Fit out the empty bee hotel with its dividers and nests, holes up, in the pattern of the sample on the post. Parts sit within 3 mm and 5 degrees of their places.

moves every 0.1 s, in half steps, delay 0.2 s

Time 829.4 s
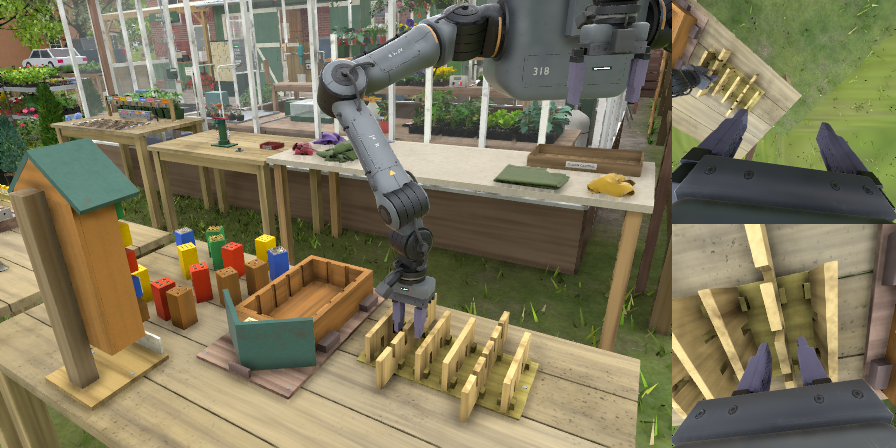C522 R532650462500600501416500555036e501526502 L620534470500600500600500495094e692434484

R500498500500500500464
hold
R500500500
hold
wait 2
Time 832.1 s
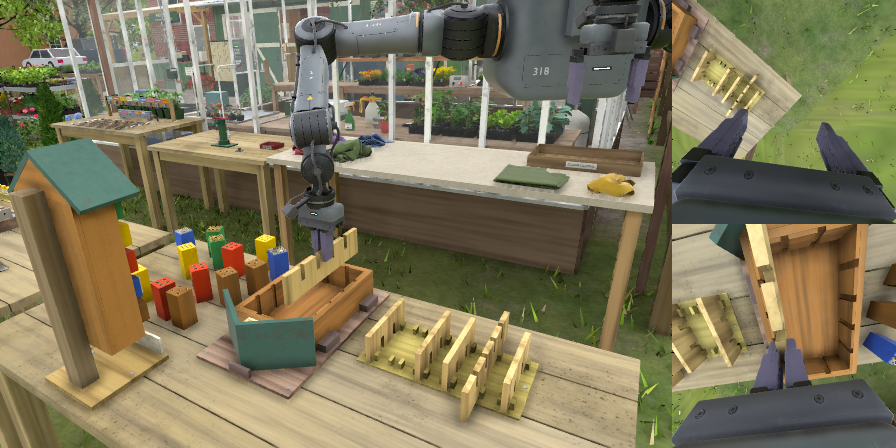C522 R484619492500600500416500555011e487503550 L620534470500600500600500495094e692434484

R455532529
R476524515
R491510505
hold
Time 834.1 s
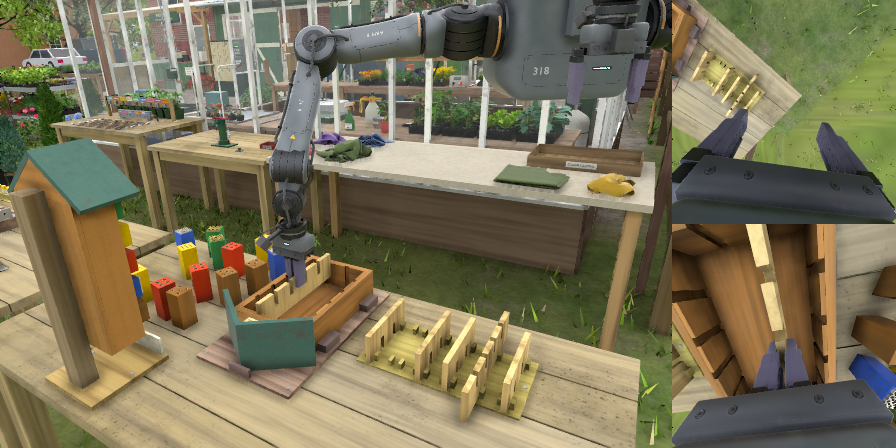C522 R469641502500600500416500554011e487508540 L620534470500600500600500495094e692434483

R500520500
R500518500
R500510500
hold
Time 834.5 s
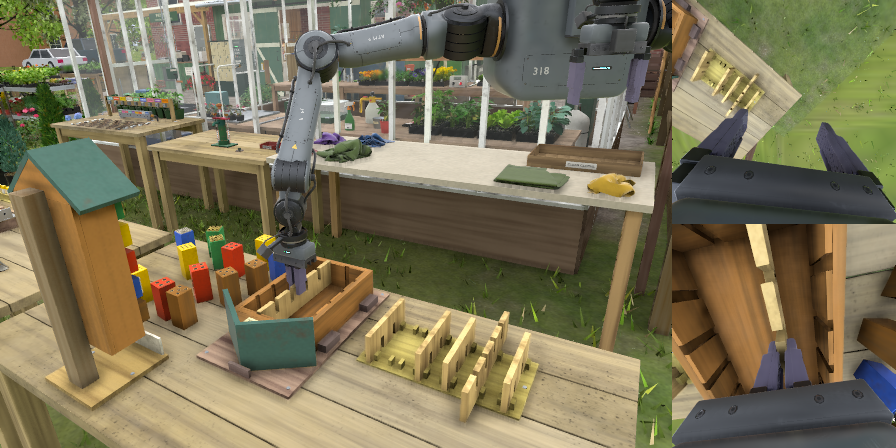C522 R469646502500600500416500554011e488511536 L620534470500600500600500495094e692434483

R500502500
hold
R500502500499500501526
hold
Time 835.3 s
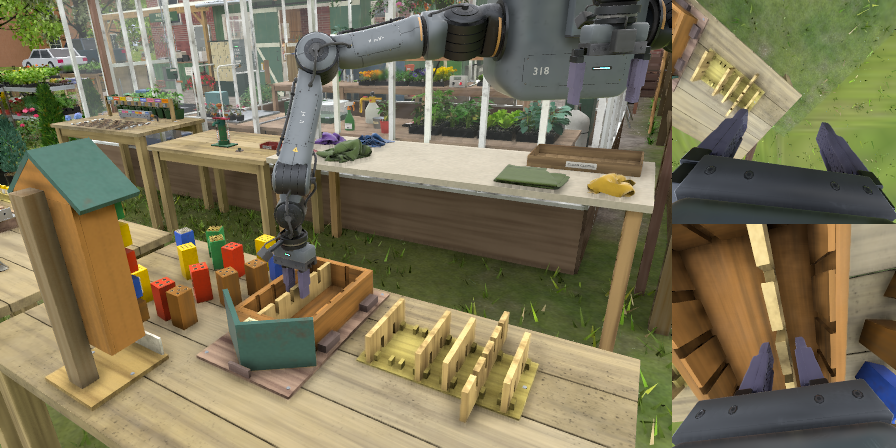C522 R469647502500600500416500554037e488512535 L620534470500600500600500495094e692434483

R500494500
R500462500
R504432496
R527442479
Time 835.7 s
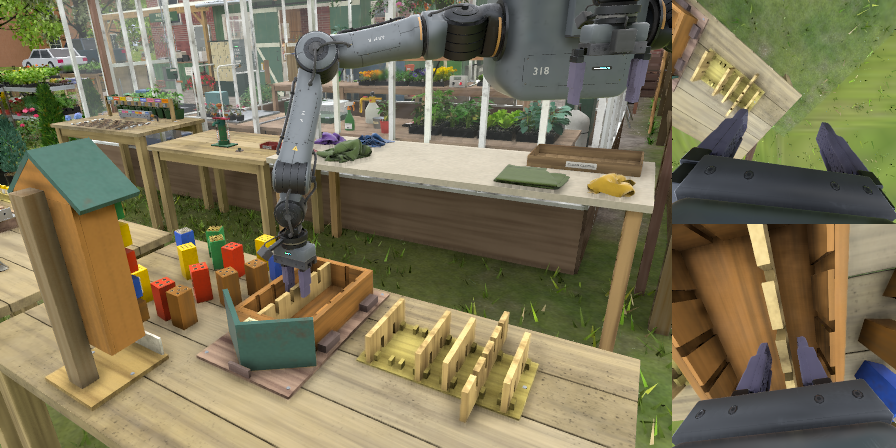C522 R469646502500600500416500554037e488512535 L620534469500600500600500495094e692434483

R560468462
R580488448
R583496445
R588500444
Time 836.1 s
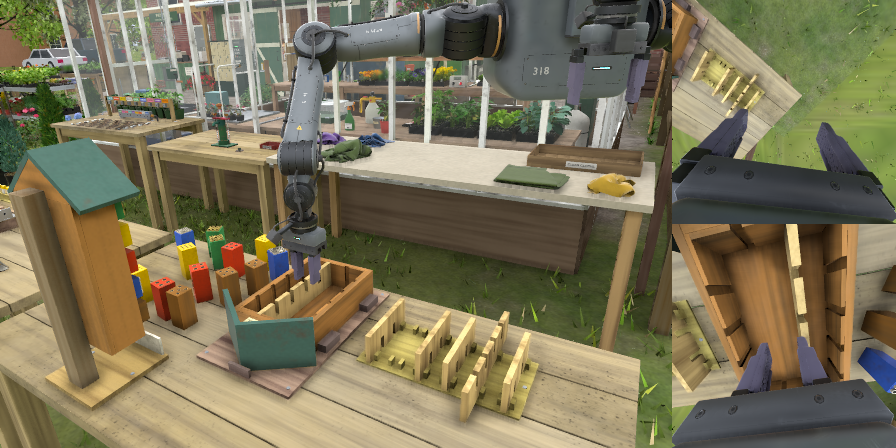C522 R478635496500600500416500554037e487507543 L620534470500600500600500495094e692434483

R588500444
R586500446
R585500444
R586502443
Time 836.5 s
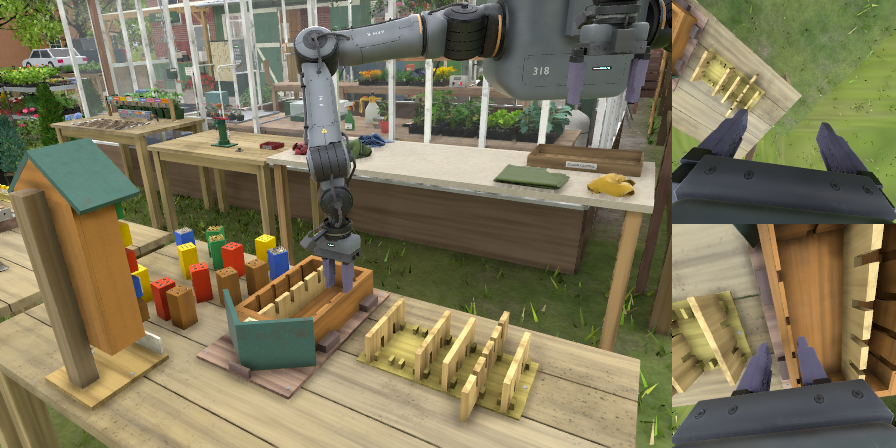C522 R497635484500600500416500554037e488509534 L620534470500600500600500495094e692434483

R586502446
R586502446e520518431
R586502446e526516426
R586500443e530518427
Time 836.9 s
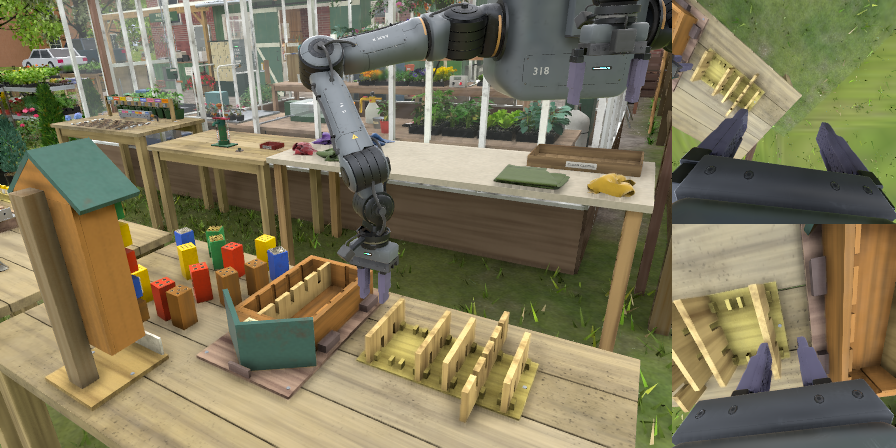C522 R516635471500600500416500554037e490514521 L620534470500600500600500495094e692434483

R585502444e536520427
R586504446e540522429
R586502446e547522428
R585504444e551520429
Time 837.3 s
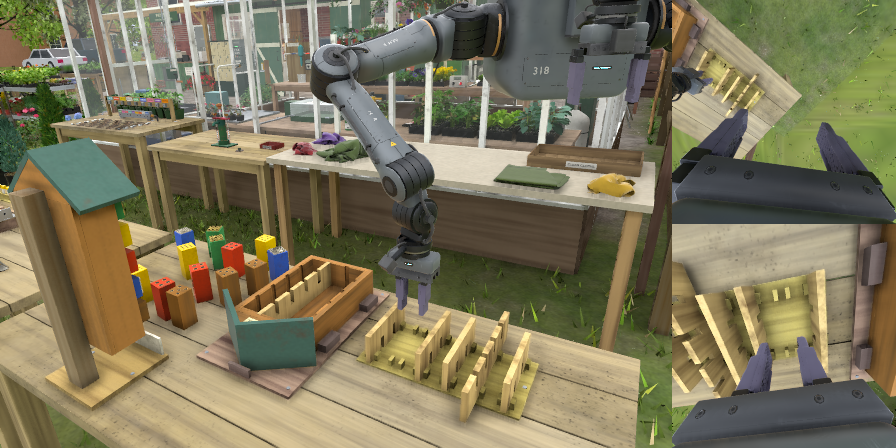C522 R536636459500600500416500554037e497518505 L620534470500600500600500495094e691434483

R585504444e557520432
R583504445e561518436
R578506451e561516442
R562508461
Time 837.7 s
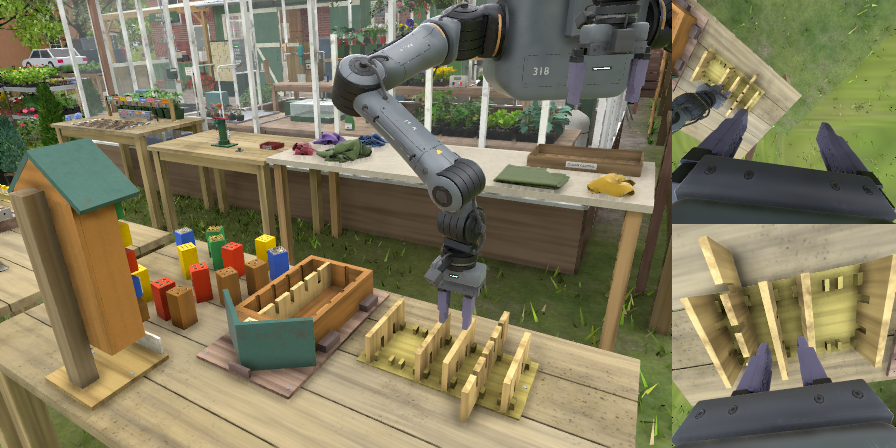C522 R555636447500600500416500554037e509523489 L620534469500600500600500495094e692434484

R542508474
R520504486
hold
hold
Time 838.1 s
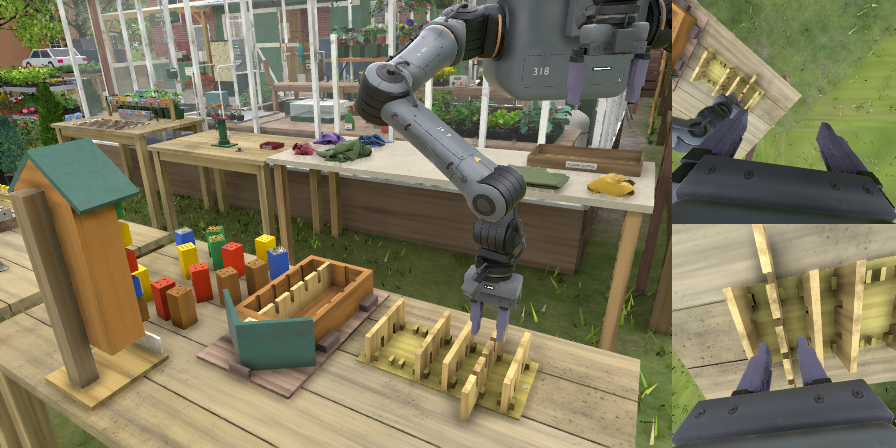C522 R567638439500600500416500554037e520526479 L620534469500600500600500495094e692435484

hold
hold
R500526500
R499552499
R500558503
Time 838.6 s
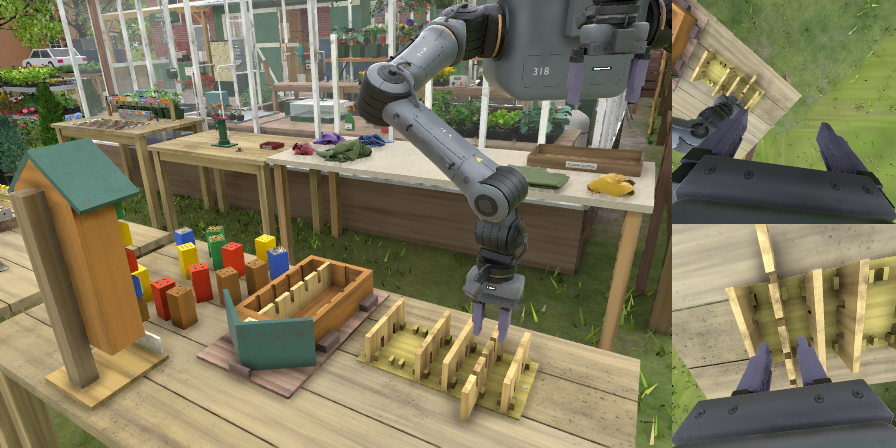C522 R567638439500600500416500554037e521527478 L620534470500600500600500495094e692435484

R499546501
R500526500
hold
hold
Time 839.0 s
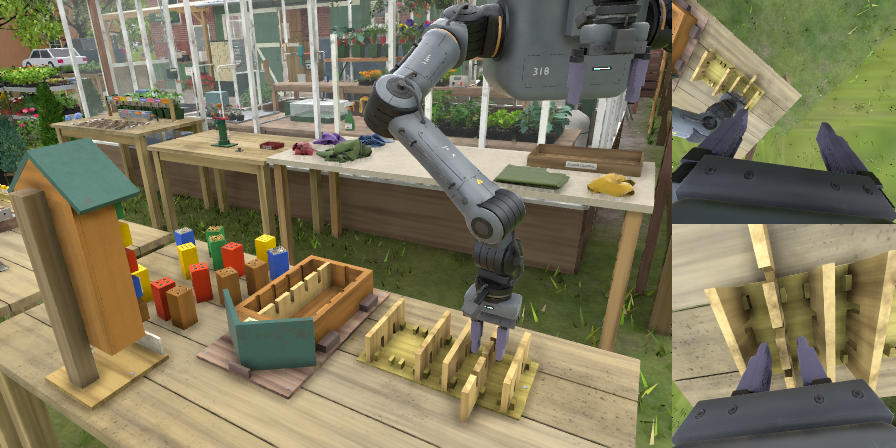C522 R567649439500600500416500554037e525533478 L620534470500600500600500495094e692435484

hold
R500500500499500499464
hold
hold
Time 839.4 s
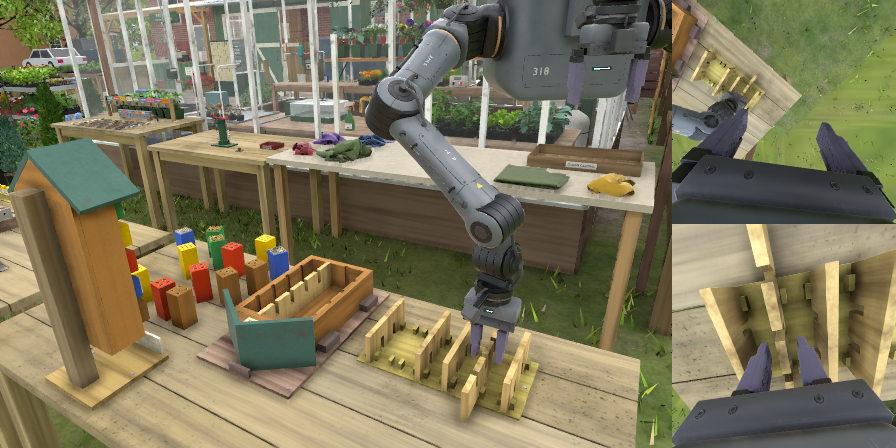C522 R567650439500600500416500554037e525533478 L620534470500600500600500495094e692435484

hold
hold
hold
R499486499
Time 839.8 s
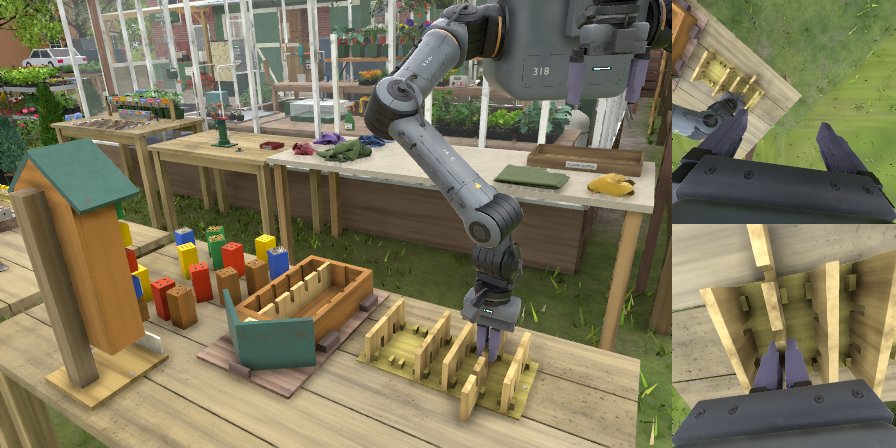C522 R567650439500600499416501554011e525533478 L620534470500600500600500495094e692435484

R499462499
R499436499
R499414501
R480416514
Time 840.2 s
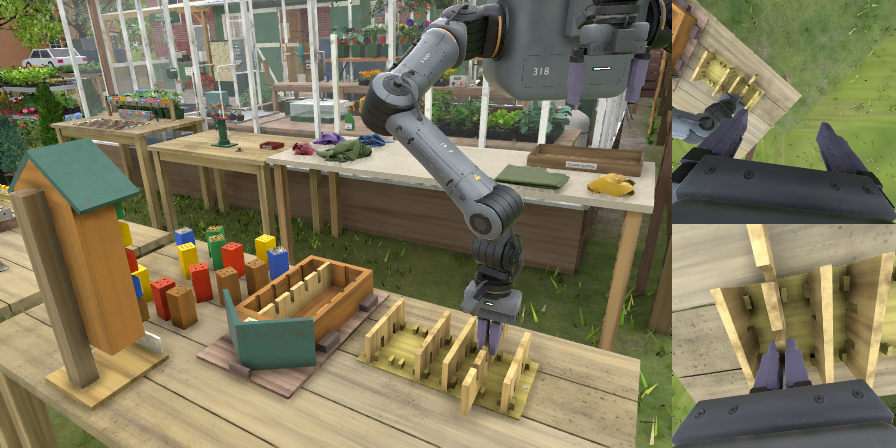C522 R567644439500600499416501554011e523531478 L620534470500600500600500495094e692435484

R447438534e442456538
R421460553503500500500e432460556
R414466554
R415470553
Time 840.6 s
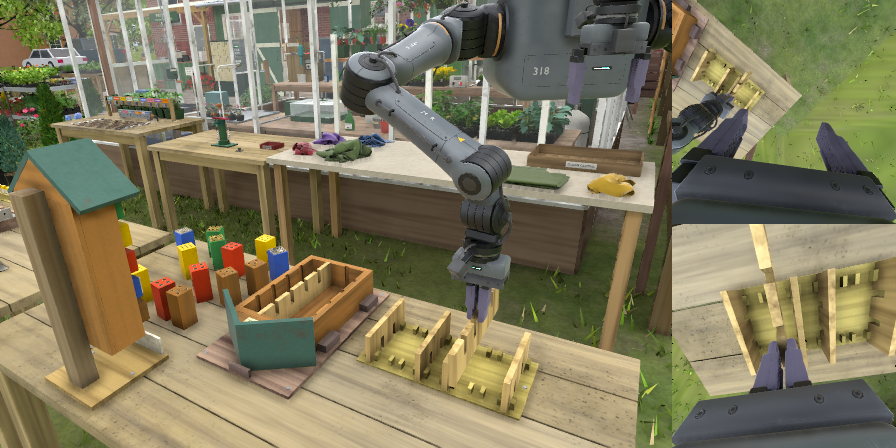C522 R559628444500600499416500554011e513522483 L620534470500600500600500495094e692434483

R415472556
R414474557
R414474554
R414476554
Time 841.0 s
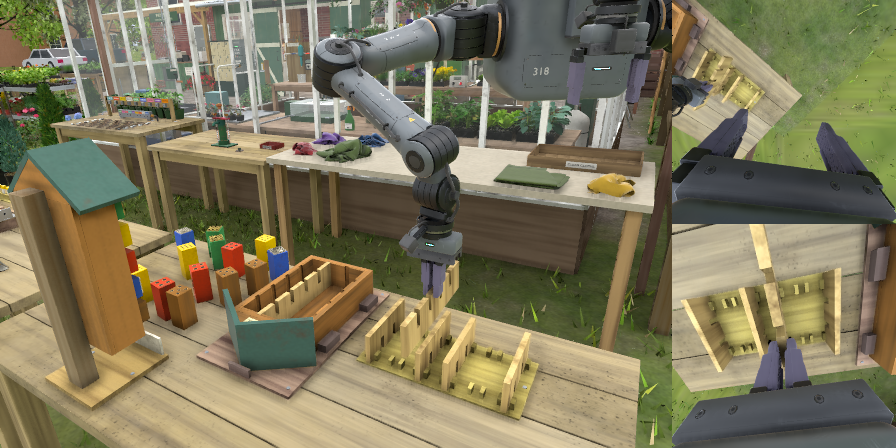C522 R540622456500600500416500554011e499515500 L620534470500600500600500495094e692435484

R414478557
R414480557
R412484556
R411488554
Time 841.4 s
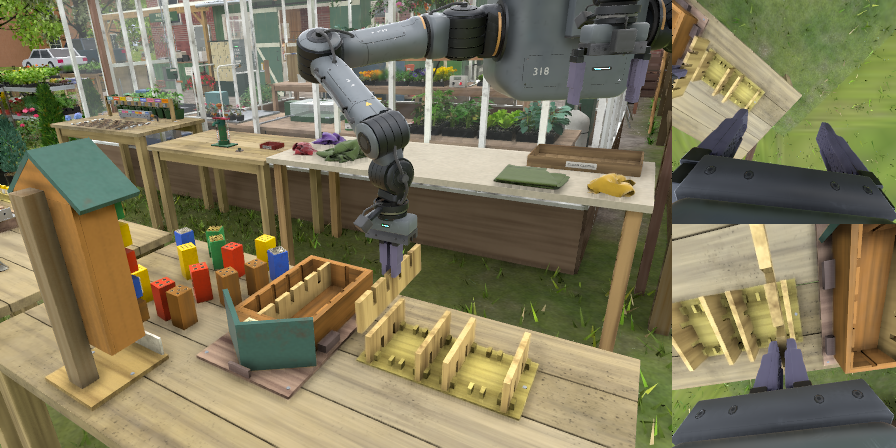C522 R520617469500600500416500554011e490510521 L620534470500600500600500495094e692435484

R411492557
R411498557
R412508556
R418522553
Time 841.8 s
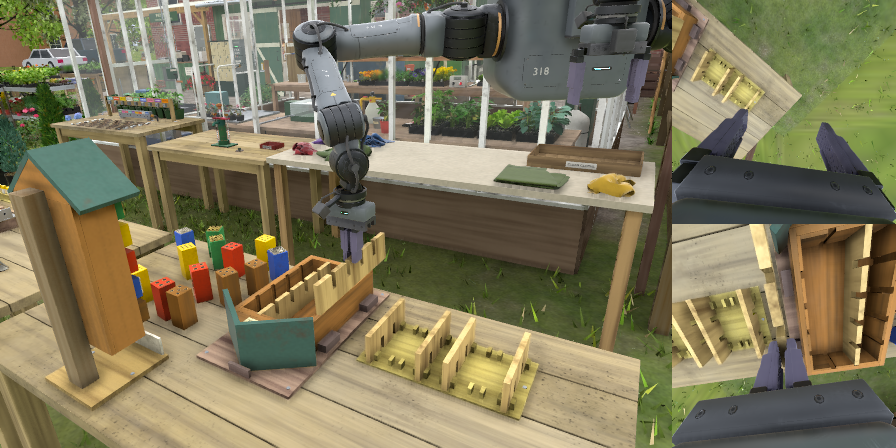C522 R501614482500600500416500554011e487505540 L620534470500600500600500495094e692435484

R427540548
R447550534
R471550516
R489536505
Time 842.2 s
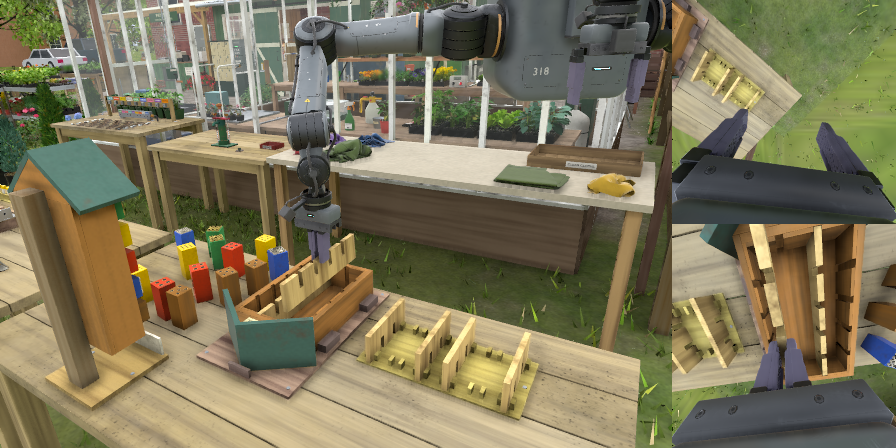C522 R483621493501600500416500554011e487503549 L620534470500600500600500495094e692435484

hold
R500502503
hold
hold
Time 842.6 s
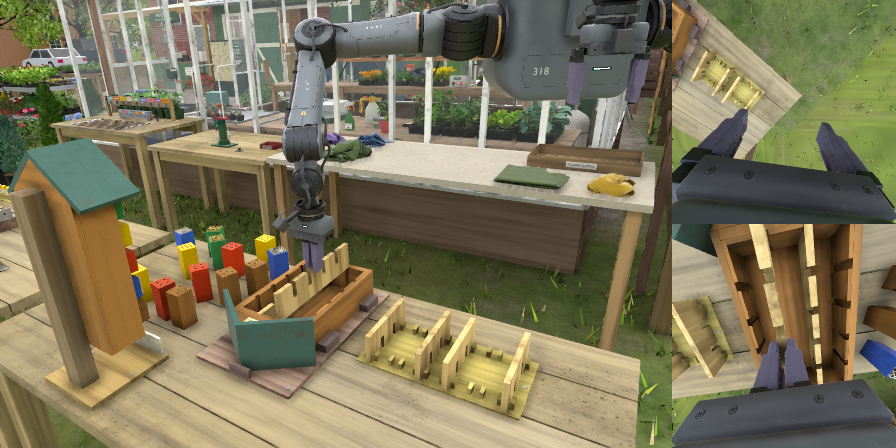C522 R481627494500600500416500554011e487504547 L620534470500600500600500495094e692435484

hold
hold
R503498500
hold
R501500499
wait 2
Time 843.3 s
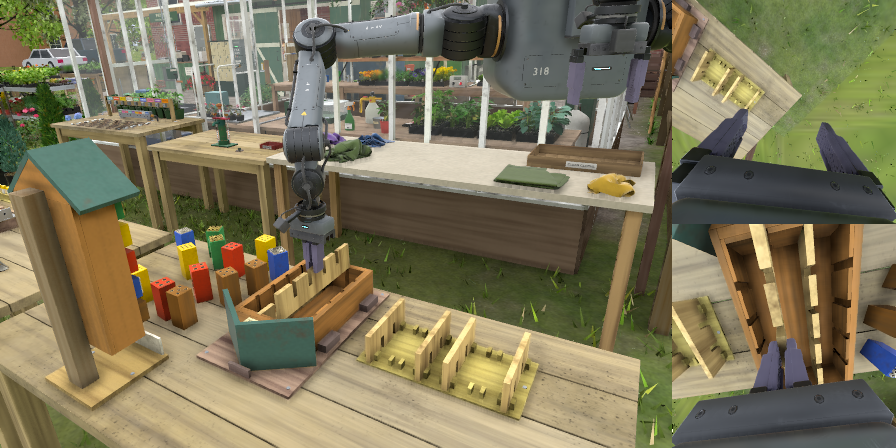C522 R481627494500600500416500555011e487504546 L620534470500600500600500495094e692435484

R501496499
R501492499
R501500499
R500512500
R500520500
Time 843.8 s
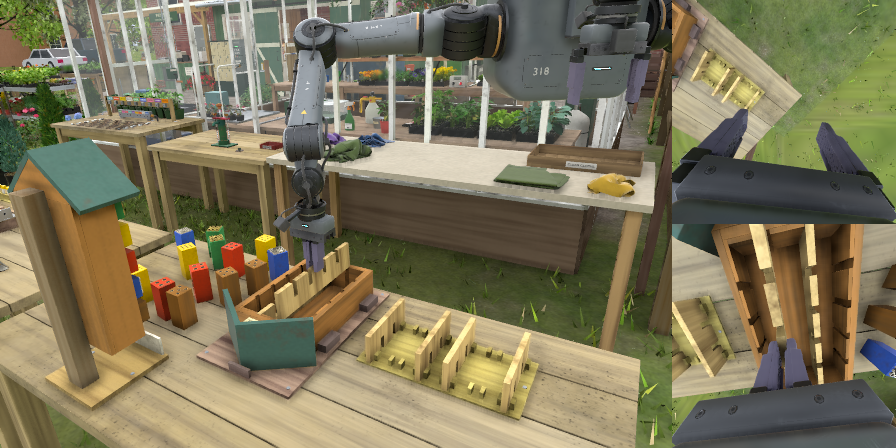C522 R481626494500600500416500554011e487504547 L620534470500600500600500495094e692435484

R501528501
R501538501
R501548501
R501560501501500504500
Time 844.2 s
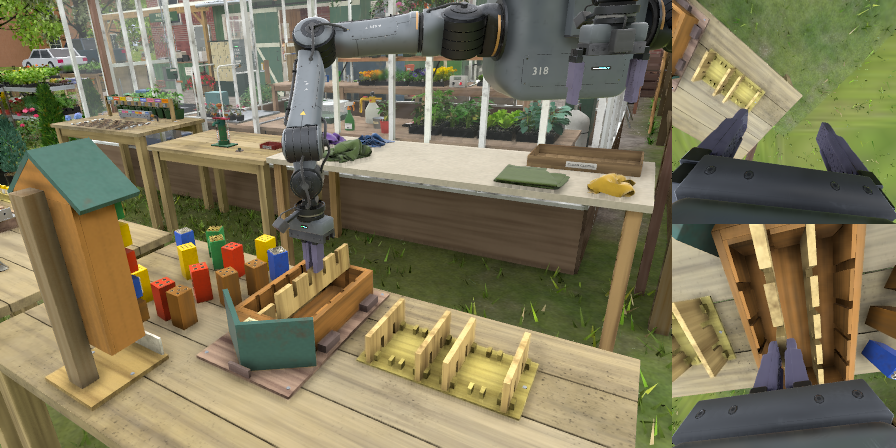C522 R481627494501600499416502554011e487504546 L620534470500600500600500495094e692434483

R508504500500500500500 L506500500
hold
hold
hold
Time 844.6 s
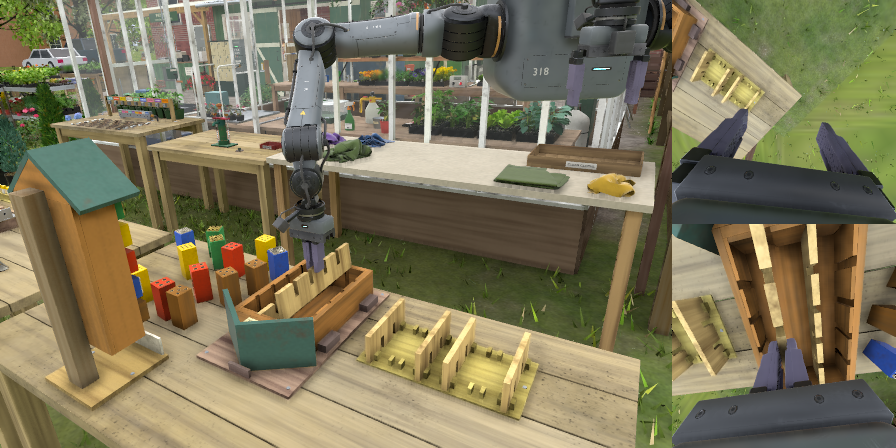C522 R482627494502600499416503554011e487504547 L621535470500600500600500495094e691435483

hold
R501502501
R501500501
R501492501
R501480501
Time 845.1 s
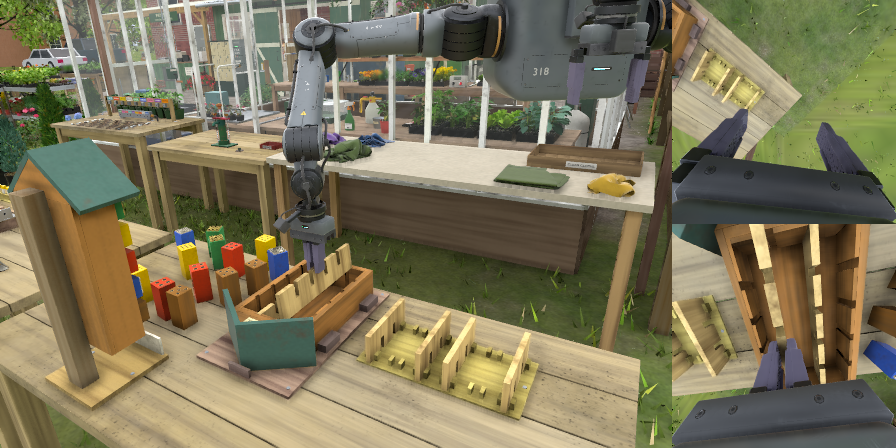C522 R482627494502600499416502554011e487504546 L620534469500600500600500495094e692435484

R499474499
hold
R499496501
hold
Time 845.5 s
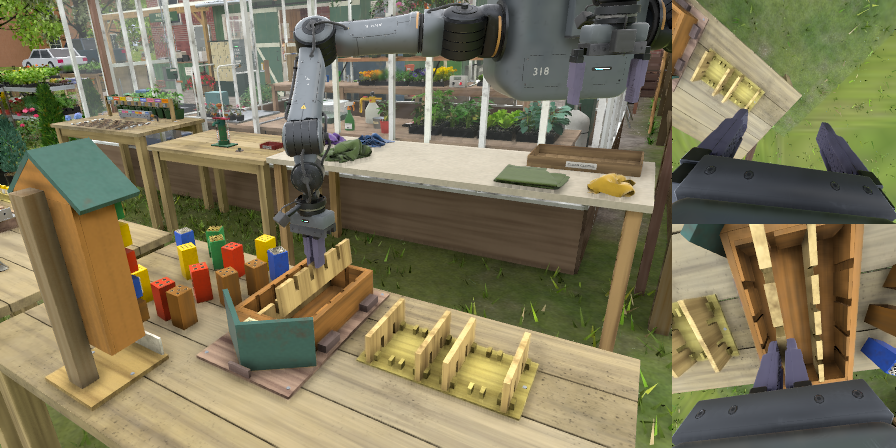C522 R482623494502600499416502554011e487503549 L620534470500600500600500495094e692435484

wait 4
R499500501
hold
hold
hold
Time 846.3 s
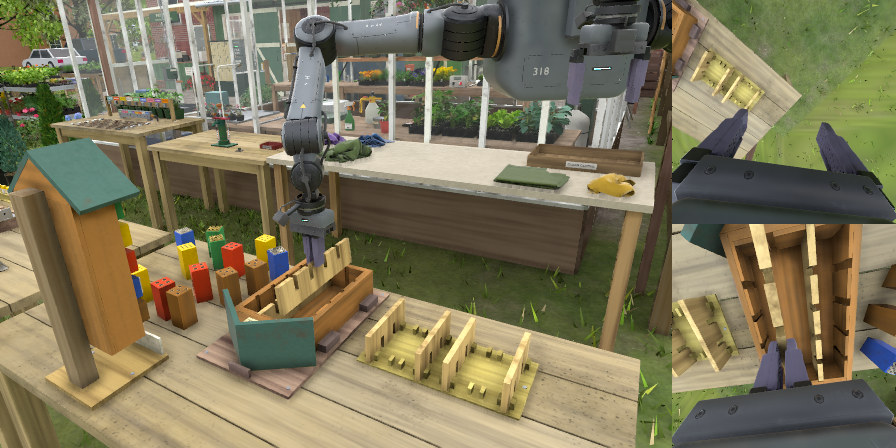C522 R482623494502600499416502554011e487503549 L620534470500600500600500495094e692435484

R496506501500500503500
R494512503503500506500
R497514503
R499512501
R500514500
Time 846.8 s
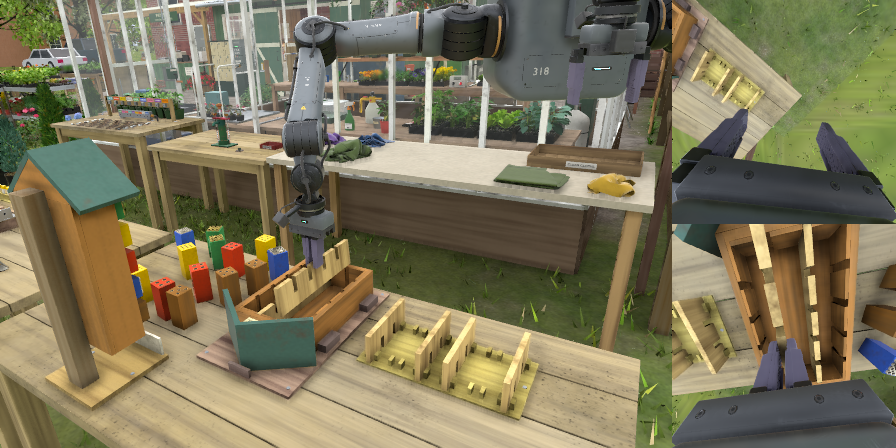C522 R481624495500600500416500554011e487503548 L620534470500600500600500495094e692435483

R501518499499500501500
R500520500
R500520500
R500522500
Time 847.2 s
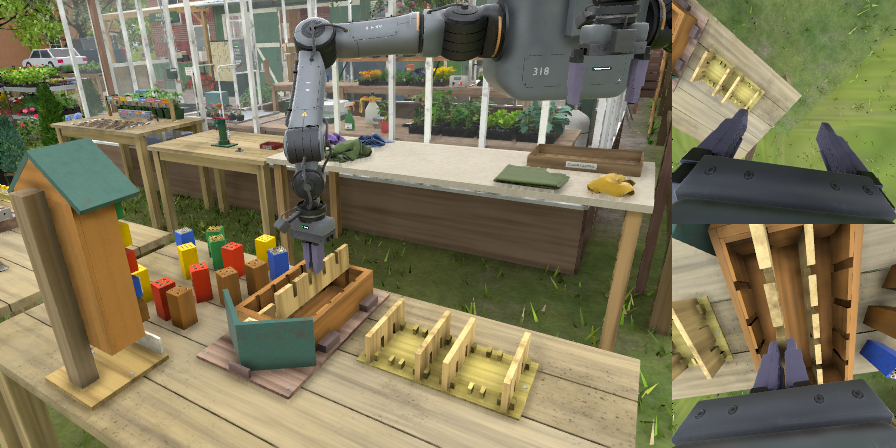C522 R481628494499600500416499554011e487504546 L620534470500600500600500495094e692435483

R500524500
R500524500
R500524500
R500524500
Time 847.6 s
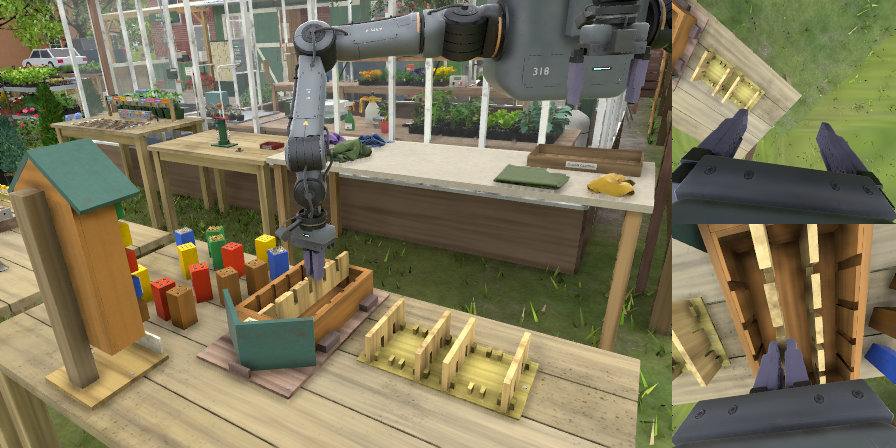C522 R481633495499600499416499554011e487506543 L620534470500600500600500495094e692435483

R500524500
R500524500
R500522500
R499522501
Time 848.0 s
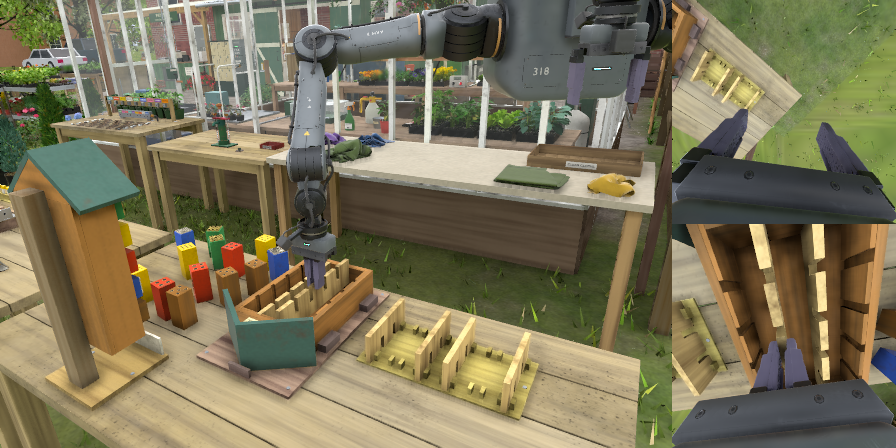C522 R481639495499600499416499554011e487509539 L620534470500600500600500495094e692435483

R499520501
hold
hold
hold
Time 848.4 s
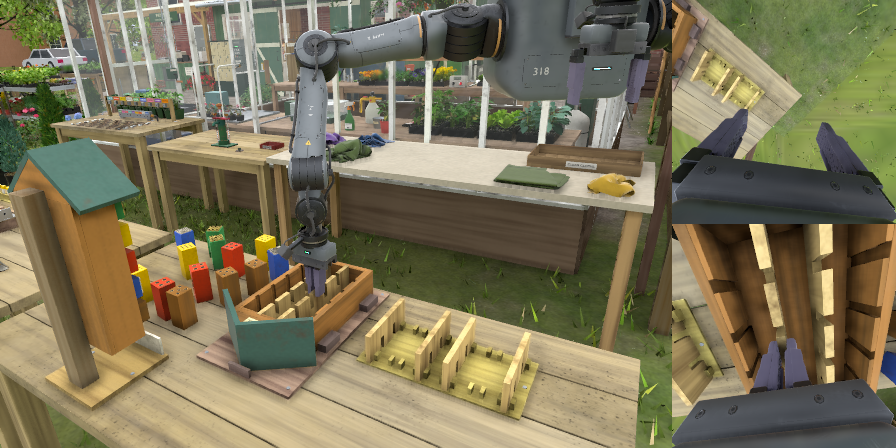C522 R481643494499600500416499554011e488511535 L620534469500600500600500495094e692435483

R499502501499500501526
hold
hold
hold
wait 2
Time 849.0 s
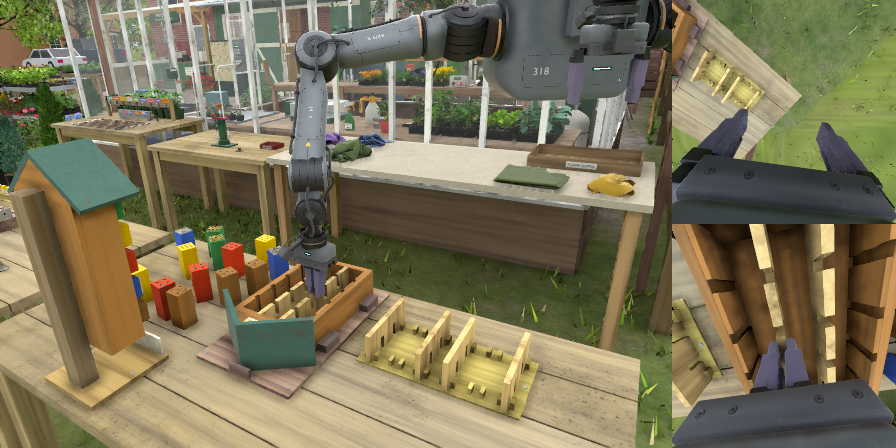C522 R481644495499600500416499554016e488511535 L620534470500600500600500495094e692435483

R501498499500500500500
hold
R500478497
R500442500
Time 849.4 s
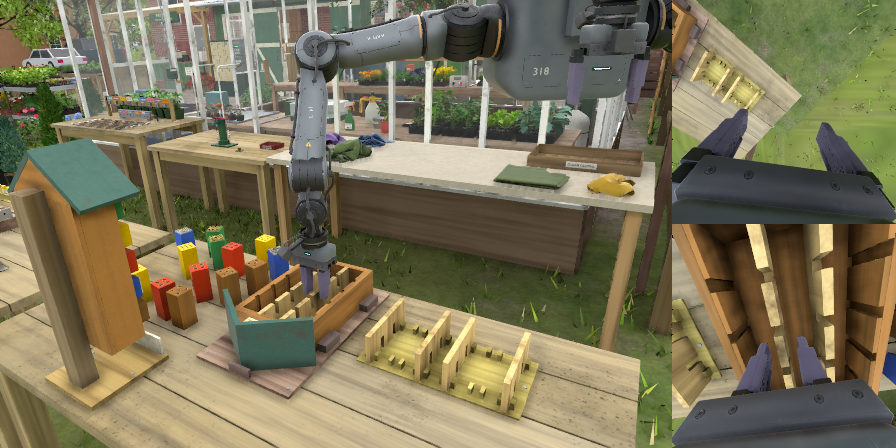C522 R481644495499600500416499554037e488511536 L620534470500600500600500495094e692435483

R514436489
R542460468
R569486451
R579500444
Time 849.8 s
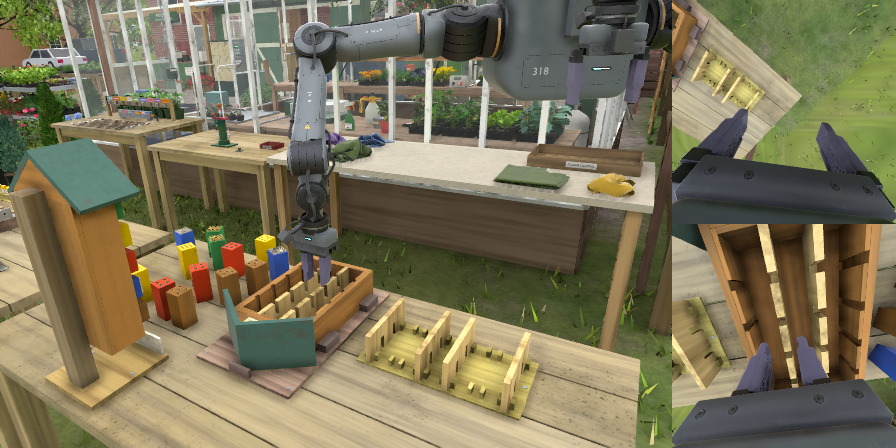C522 R483633493499600500416499554037e487507541 L620534470500600500600500495094e692435483

R582508441501500499500
R582512441e509518434
R581514443
R576514444
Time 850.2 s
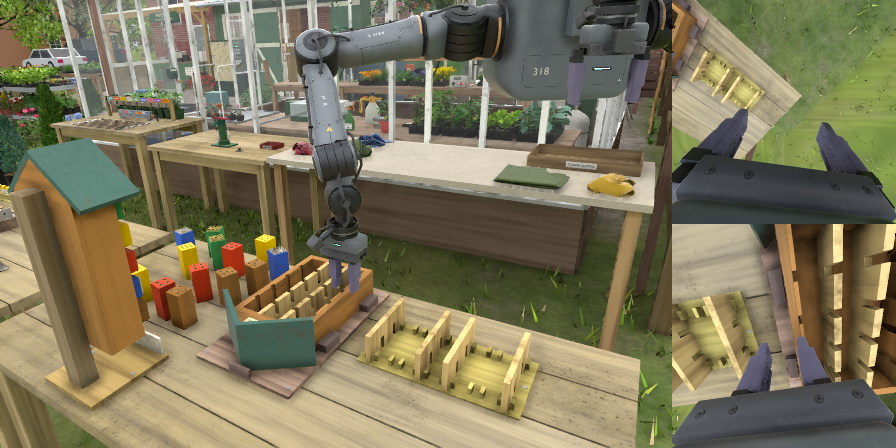C522 R501634480499600500416500554037e488510533 L620534470500600500600500495094e692435484

R566518456
R546518467
R526512481500500497500
R512504492
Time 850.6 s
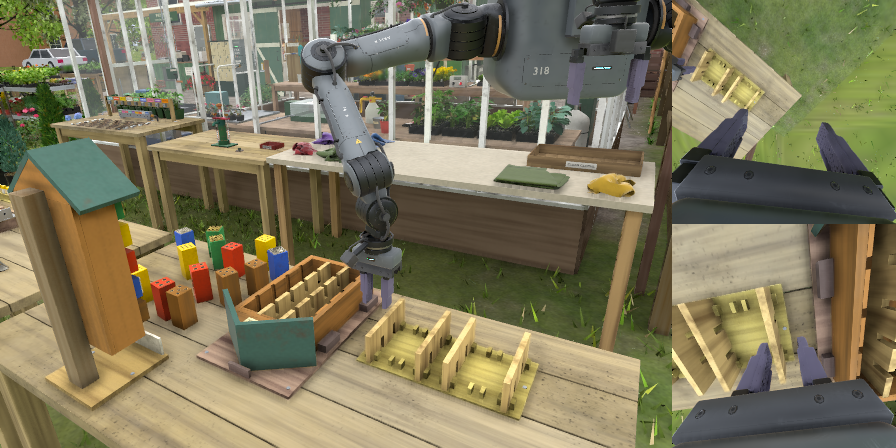C522 R516637469499600500416499554037e492515518 L620534470500600500600500495094e691434483

hold
hold
R504524507499500501500
R508548514
